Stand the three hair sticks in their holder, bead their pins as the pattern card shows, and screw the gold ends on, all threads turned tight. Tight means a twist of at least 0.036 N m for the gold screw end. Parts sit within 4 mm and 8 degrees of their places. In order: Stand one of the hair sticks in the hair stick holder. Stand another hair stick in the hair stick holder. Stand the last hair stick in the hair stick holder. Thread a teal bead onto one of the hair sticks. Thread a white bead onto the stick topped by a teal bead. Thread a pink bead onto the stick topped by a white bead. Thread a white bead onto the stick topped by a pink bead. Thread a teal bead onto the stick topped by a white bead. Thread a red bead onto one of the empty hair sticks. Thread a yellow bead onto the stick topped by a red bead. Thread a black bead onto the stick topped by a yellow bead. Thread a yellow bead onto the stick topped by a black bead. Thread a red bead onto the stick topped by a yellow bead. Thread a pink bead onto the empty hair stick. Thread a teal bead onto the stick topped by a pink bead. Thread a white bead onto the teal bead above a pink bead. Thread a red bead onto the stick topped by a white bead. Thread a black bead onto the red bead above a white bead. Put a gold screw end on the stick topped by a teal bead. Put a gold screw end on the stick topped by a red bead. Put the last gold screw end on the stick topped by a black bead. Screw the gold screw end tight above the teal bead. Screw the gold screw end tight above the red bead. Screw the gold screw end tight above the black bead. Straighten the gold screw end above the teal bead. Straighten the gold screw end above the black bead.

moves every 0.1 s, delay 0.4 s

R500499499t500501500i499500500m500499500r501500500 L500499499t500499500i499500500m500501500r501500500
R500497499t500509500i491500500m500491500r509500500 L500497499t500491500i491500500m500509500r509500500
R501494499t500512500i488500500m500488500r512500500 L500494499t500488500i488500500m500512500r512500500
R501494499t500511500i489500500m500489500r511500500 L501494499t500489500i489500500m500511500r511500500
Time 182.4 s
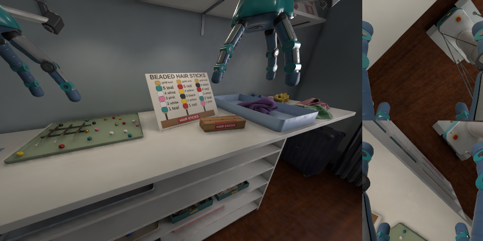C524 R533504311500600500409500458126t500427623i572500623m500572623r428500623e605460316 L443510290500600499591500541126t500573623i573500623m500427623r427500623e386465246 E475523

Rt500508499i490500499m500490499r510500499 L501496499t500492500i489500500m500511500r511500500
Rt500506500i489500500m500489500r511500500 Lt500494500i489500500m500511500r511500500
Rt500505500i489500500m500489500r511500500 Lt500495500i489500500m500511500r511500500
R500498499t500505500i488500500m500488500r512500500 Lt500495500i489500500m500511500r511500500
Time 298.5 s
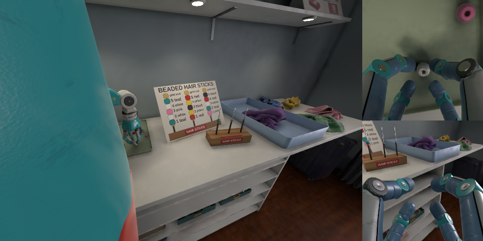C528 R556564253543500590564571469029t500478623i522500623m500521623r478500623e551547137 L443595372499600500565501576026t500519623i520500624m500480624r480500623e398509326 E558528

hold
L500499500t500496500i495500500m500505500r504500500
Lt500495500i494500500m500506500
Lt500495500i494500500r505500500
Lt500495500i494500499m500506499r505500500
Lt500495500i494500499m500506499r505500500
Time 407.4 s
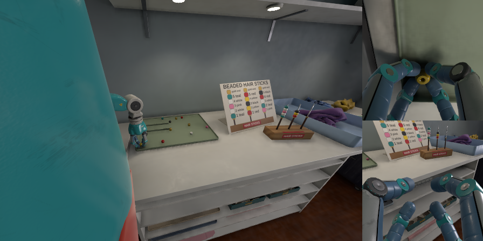C528 R556564253543500590564571469029t500478623i522500623m500521623r478500623e550547137 L450598370500600500552500586013t500513623i512500624m500486624r486500624e402517324 E558528

Li493500497
L500496500
L500482500i494500497
L500466500
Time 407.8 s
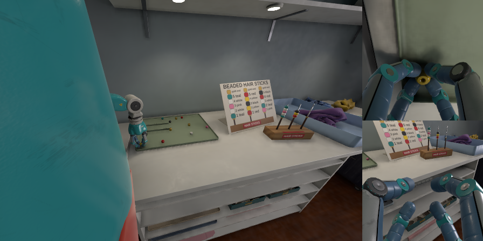C528 R556564253543500590564571469029t500478623i522500623m500521623r478500623e550547137 L450598370500600500552500586012t500512623i512500623m500487623r487500623e402517324 E558528

L500453500e487479503
L502449499
L511449501
L522454503
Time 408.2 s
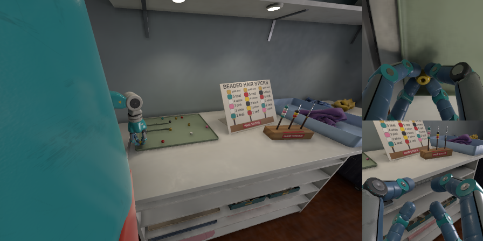C528 R556564253543500590564571469029t500478623i522500623m500521623r478500623e550547137 L450593370500600500552500586012t500512623i512500623m500487623r486500623e401516324 E558528

L536464506500499500500
L545475508
L549480508
L550481508
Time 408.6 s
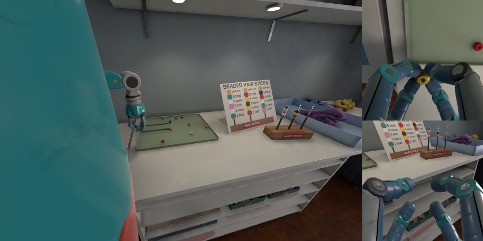C528 R556564253543500590564571469029t500478623i522500623m500521623r478500623e550547137 L454572371500600500552500586012t500512623i512500623m500487623r486500623e397506327 E558528

L549481508e542508523
L550481508500499500500
L550482508
L550481508
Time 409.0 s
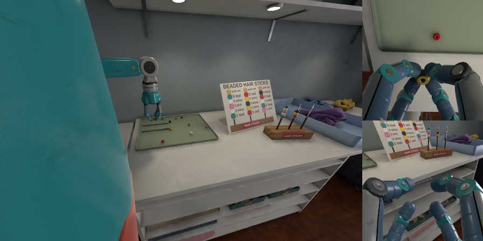C528 R556564253543500590564571469029t500478623i522500623m500521623r478500623e550547137 L473562374500600500551500586012t500512623i512500623m500487623r486500623e408505337 E558528

L551480508e547493519
L550481508500499499500e547491516
L549481508e548488513
L549481507e548486510
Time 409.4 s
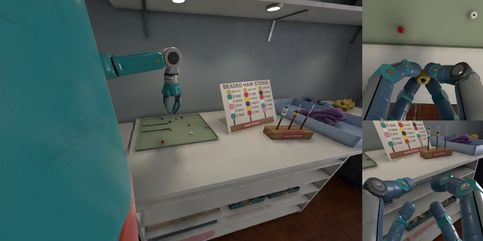C528 R556564253543500590564571469029t500478623i522500623m500521623r478500623e550547137 L494554377499600500550500586012t500512623i512500623m500487623r486500623e427507347 E558528

L546482507
L539485506
L523490503
L507495501
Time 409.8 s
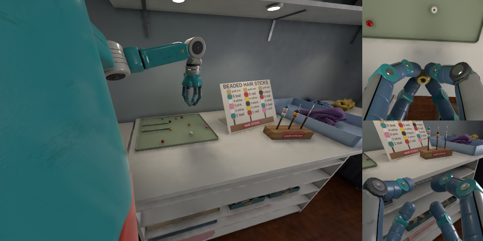C528 R556564253543500590564571469029t500478623i522500623m500521623r478500623e550547137 L516547381500600500550500587012t500512623i512500623m500487623r486500623e447504354 E558528

hold
hold
hold
hold
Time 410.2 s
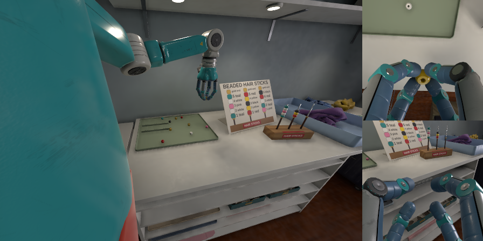C528 R556564253543500590564571469029t500478623i522500623m500521623r478500623e549547137 L530542383500600500550500587012t500512623i512500623m500487623r486500623e464500355 E558528

B503500498
L499499499 B510500494
B521500487
B532500480
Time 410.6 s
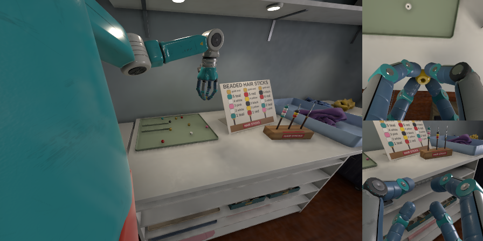C528 R556564253543500590564571469029t500478623i522500623m500521623r478500623e550547137 L530542383500600500550500587012t500512623i512500623m500487623r486500623e464499355 E558528

B542500475
L503500501 B550499469
B558498465
B563497464
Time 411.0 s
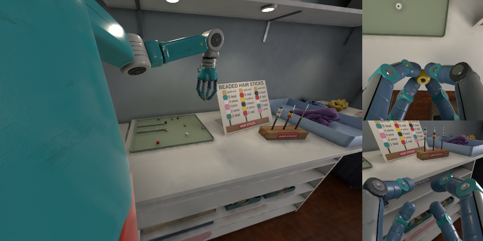C528 R556564254543500590564570469029t500478623i522500623m500521623r478500623e549547137 L530541383500600501550499587012t500512623i512500623m500487623r486500623e462500355 E558528

B566497463
B566497464
B565496469
B561495474
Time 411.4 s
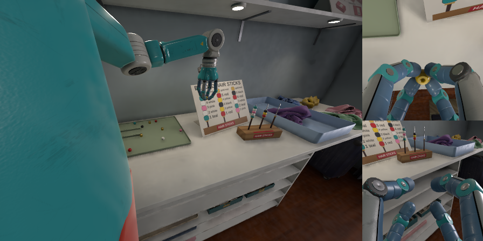C528 R556564253543500590564571469029t500478623i522500623m500521623r478500623e548547136 L530542383500600500550500587012t500512623i512500623m500487623r486500623e460500353 E558528

B555495479
Lr508501496 B548494487
L497498499 B538494496
B528493505
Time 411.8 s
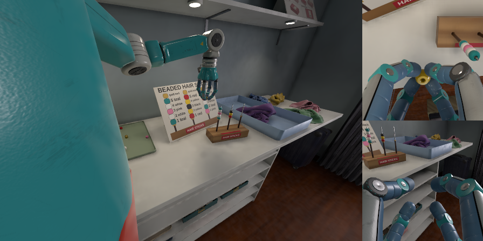C528 R556564253543500590564571469029t500478623i522500623m500521623r478500623e548547136 L530542383500600500550500587012t500512623i512500623m500487623r486500623e459500353 E558528

B516493513
hold
hold
hold
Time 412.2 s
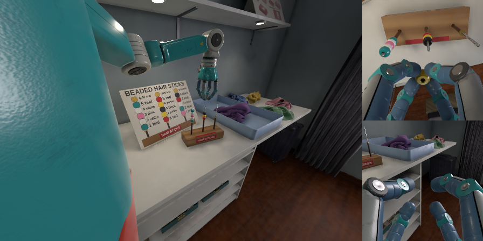C528 R556564253543500590564571469029t500478623i522500623m500521623r478500623e548547136 L530542383500600500550500587012t500512623i512500623m500487623r487500623e461499354 E558528

hold
hold
L499499500
hold
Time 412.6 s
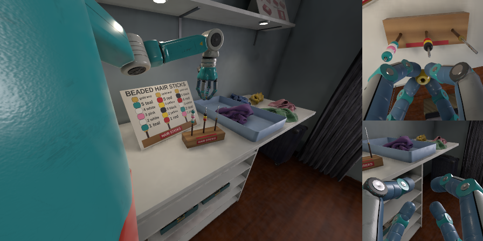C528 R556564253543500590564570469029t500478623i522500623m500521623r478500623e550547137 L530541383500600500550500587012t500512623i512500623m500487623r487500623e464500355 E558528

hold
hold
hold
L504510502 B500500500
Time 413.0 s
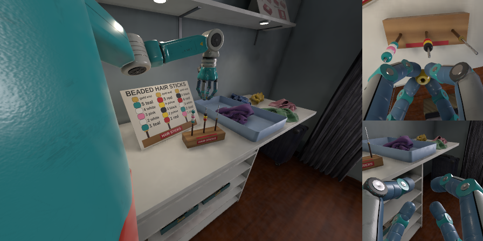C528 R556564253543500590564571469029t500478623i522500623m500521623r478500623e550547137 L530542383500600500550500587012t500512623i512500623m500487623r487500623e464500355 E558528

L508520505
L507518504
L503511501
L499507500
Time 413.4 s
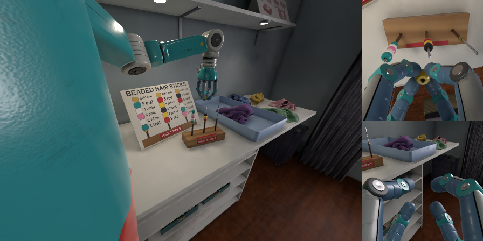C528 R556564253543500590564571469029t500478623i522500623m500521623r478500623e550547137 L530542383500600500550500587012t500512623i512500623m500487623r487500623e464500355 E558528

L499506500
L500506500
L500506499
L499503499
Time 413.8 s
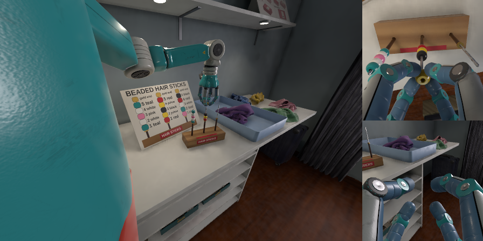C528 R556564253543500590564571469029t500478623i522500623m500521623r478500623e550547137 L532550384500600500550500587012t500512623i512500623m500487623r487500623e467502354 E558528

hold
hold
hold
L500508500
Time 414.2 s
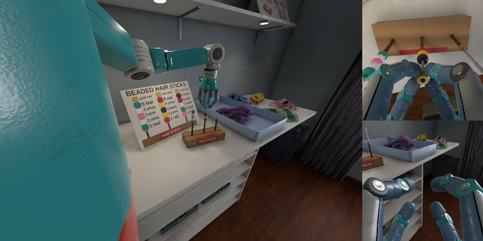C528 R556564253543500590564571469029t500478623i522500623m500521623r478500623e550547137 L532553384500600500550500587012t500512623i512500623m500487623r487500623e467503353 E558528

L500516499
L500516499
L500511500
L500505499
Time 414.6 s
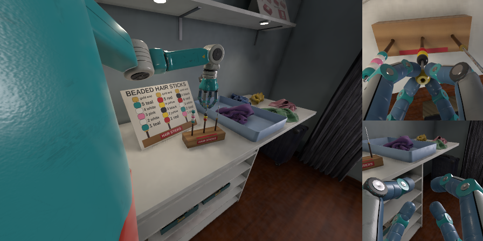C528 R556564253543500590564571469029t500478623i522500623m500521623r478500623e550547137 L532553384500600500550500587012t500512623i512500623m500487623r487500623e467503353 E558528

hold
hold
hold
Li494501497m501504498r506501497
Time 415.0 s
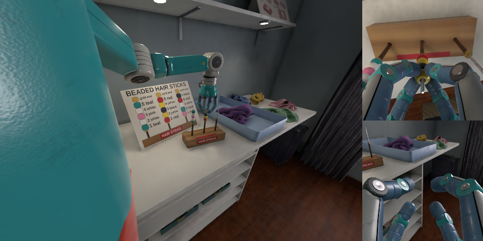C528 R556564253543500590564571469029t500478623i522500623m500521623r478500623e550547137 L533560384500600500550500587012t500512623i512500623m500487623r487500623e467506352 E558528

L500498500t500499499i498500499m500502499r502500499
Lt500501500i501500500m500499500r499500500
L500497500t500502500i502500500m500498500r498500500
L499495500t500503500i503500500m500497500r497500500
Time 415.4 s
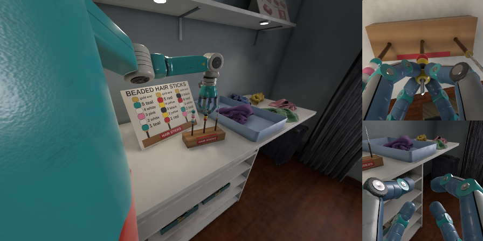C528 R556564253543500590564571469029t500478623i522500623m500521623r478500623e550547137 L533560384500600500550500587012t500512623i512500623m500487623r487500623e467506352 E558528

L499491500t500504500i504500500m500496500r496500500
L500478499t500504500i506500500m500496500r496500500
L499464498t500504500
L494455494500502500500m500498500
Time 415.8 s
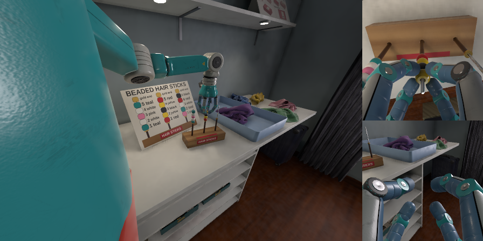C528 R556564253543500590564571469029t500478623i522500623m500521623r478500623e550547137 L533559384500600500550500587016t500514623i514500623m500485623r485500623e468506352 E558528

L487454489500506500500
L478459481500510500500e471475510
L471466474500514500500e461468510
L467470470500516501500e459465507
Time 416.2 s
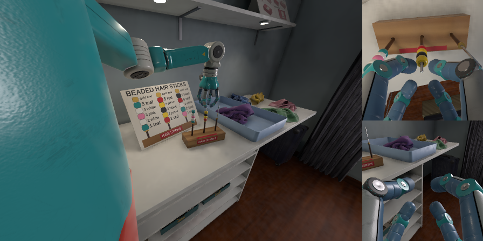C528 R556564253543500590564571469029t500478623i522500623m500521623r478500623e550547137 L532548384500600500550500586024t500519623i519500623m500481623r481500623e467502354 E558528

L467473468499516501500e461472502
L468479469499517500500e463479498
L470491472499517500500e468483496
L475512477499518501500
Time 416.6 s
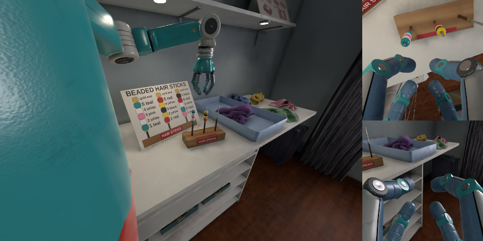C528 R556564253543500590564571469029t500478623i522500623m500521623r478500623e550547137 L523532375500600501564499577026t500520623i520500623m500481623r481500623e455492358 E558528

L480531482499518501500
L484537485499517500500
L487533488500514500500
L492520492500508500500
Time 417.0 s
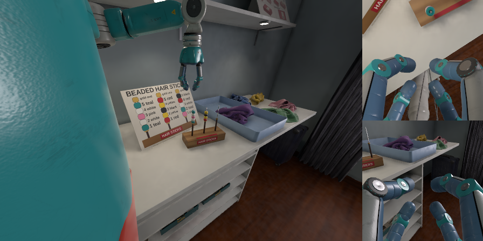C528 R556564254543500590564571469029t500478623i522500623m500521623r478500623e550547137 L509526363500600501581499559026t500520623i520500623m500480623r481500623e439481358 E558528

hold
hold
hold
B497500502
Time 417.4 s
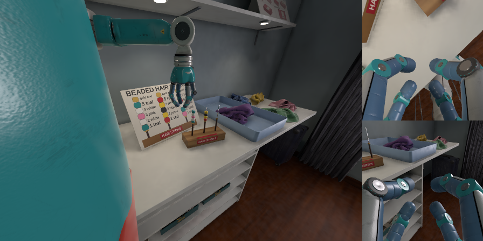C528 R556564253543500590564571469029t500478623i522500623m500521623r478500623e550547137 L503540357500600500592500539026t500520623i520500623m500480623r481500623e431483355 E558528

B488500507
B475500515
B462500522
L495497498 B452500528
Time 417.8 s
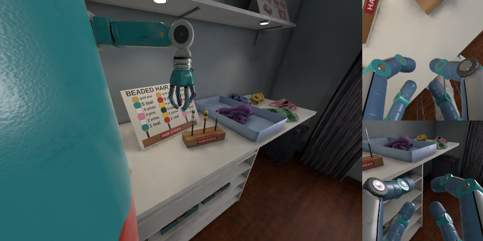C528 R556564253543500590564571469029t500478623i522500623m500521623r478500623e550547137 L503541356500600500592500538026t500520623i520500623m500480623r481500623e430483355 E558528

R498498499 L497498499 B445500535
B439501540
B437501543
B439501545
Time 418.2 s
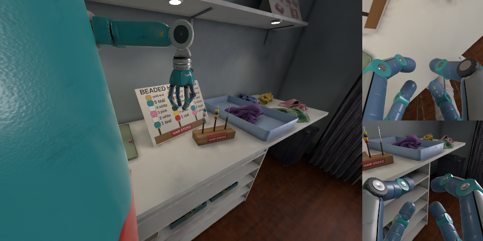C528 R556564253543500590564571469029t500478623i522500623m500521623r478500623e551547137 L502541356500600500592500538026t500520623i520500623m500480623r481500623e433483357 E558528

B443501547
B451501544
L501500501 B461501540
B473501532
